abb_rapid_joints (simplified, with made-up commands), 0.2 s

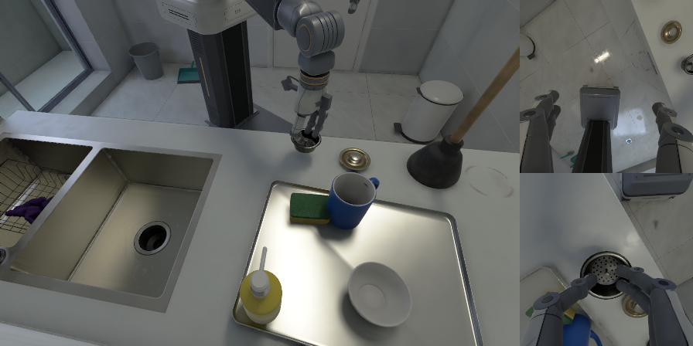R joints 21 84 172 0 -84 -111, 603 -378 235, 1 0 -100, -1 100 0, 26, tips 0 -22 145, 12 21 146, -12 21 146. L joints -25 105 137 0 -105 115, 537 -61 445, 0 0 -100, 0 -100 0, 126, tips 0 75 145, 12 -74 147, -12 -74 147. Torso joints 638. Camera 852 -794 679, -45 44 -78, 73 68 -4
T_ROB_R: MoveAbsJ [20.7,83.9,171.7,0.1,-83.5,-111.1], v10, fine, tool0;
T_ROB_R: g_MoveTo 26.0;
T_ROB_R: Set_thumb [0.0,-21.7,144.8];
T_ROB_R: Set_index [11.5,21.3,146.5];
T_ROB_R: Set_middle [-11.5,21.4,146.2];
T_ROB_L: MoveAbsJ [-25.4,105.3,137.5,0.0,-105.3,115.3], v10, fine, tool0;
T_ROB_L: g_MoveTo 126.1;
T_ROB_L: Set_thumb [0.0,75.2,145.4];
T_ROB_L: Set_index [11.5,-74.1,146.5];
T_ROB_L: Set_middle [-11.5,-74.1,146.5];
Set_torso [637.8];

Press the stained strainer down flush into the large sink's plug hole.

T_ROB_R: g_MoveTo 69.3;
T_ROB_R: Set_thumb [0.0,-46.7,147.8];
T_ROB_R: Set_index [11.5,42.3,149.4];
T_ROB_R: Set_middle [-11.5,38.4,149.2];
